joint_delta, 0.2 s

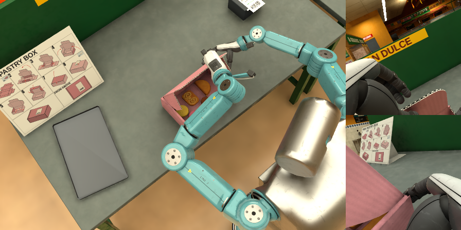R joints 78 36 -66 57 127 -51 -5, 660 -143 72, -27 77 -57, 95 32 -1, 96, tips 15 -12 123, 21 105 124, 4 106 125. L joints 99 12 -62 105 33 -88 78, 590 -52 312, 39 -35 -85, -90 3 -42, 25, tips 15 -27 125, 21 -67 126, 4 -67 126. Torso joints 193. Base. Camera 66 491 1527, 34 -22 -91, -65 -76 -6

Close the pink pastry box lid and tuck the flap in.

R494506498523495514512500t500500500i500501500m500500500 L488503493498488512501489t500494498i500504499m500501499 B500500500
